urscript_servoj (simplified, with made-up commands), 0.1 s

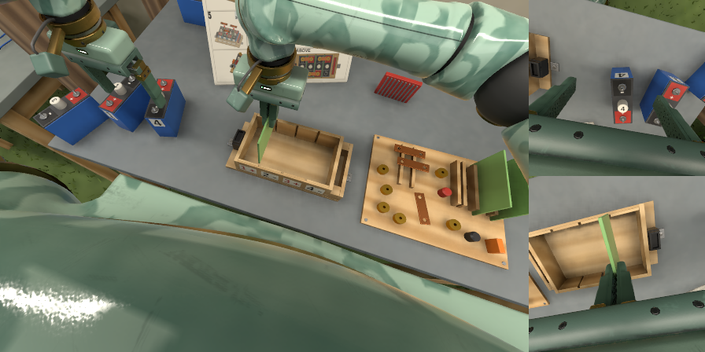R joints 91 -4 -87 90 123 -115 131, 378 97 144, -1 0 -100, -1 100 0, 3. L joints 54 86 -42 132 131 -117 84, 330 369 174, 0 0 -100, 0 100 0, 110. Torso joints 343. Base. Head 19 68. Camera 119 19 496, 36 12 -92, 32 -95 0
right: servoj([1.5862, -0.0662, -1.5105, 1.5771, 2.1435, -2.0065, 2.2938])
right: rq_move(247)
left: servoj([0.9382, 1.5028, -0.7322, 2.3093, 2.2831, -2.0485, 1.4746])
left: rq_move(0)
set_torso([0.343])
set_base([0.000, 0.000, 0.0000])
set_head([0.3290, 1.1787])

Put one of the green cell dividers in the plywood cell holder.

right: servoj([1.5770, -0.0646, -1.5133, 1.5733, 2.1324, -2.0025, 2.2858])
right: rq_move(255)
set_base([0.000, 0.000, 0.0002])
